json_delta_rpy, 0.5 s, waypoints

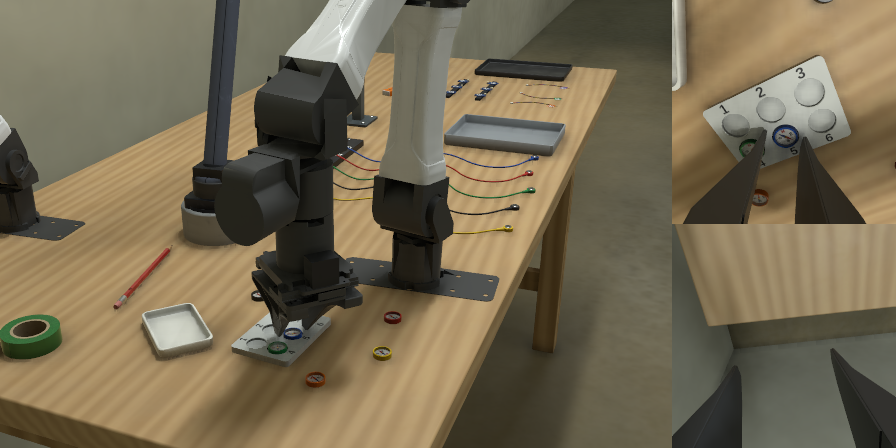R 398 -294 922, 4 3 -100, -2 100 3, 75. L 243 205 823, 1 0 -100, -69 72 -1, 29. Camera 951 496 1264, -87 -29 -39, -31 95 -1

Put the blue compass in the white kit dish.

{"left": {"position": {"x": -1.3, "y": 0.0, "z": -3.9}, "rotation": {"roll": 0.0, "pitch": 0.5, "yaw": 0.0}, "grip": 0.24}}
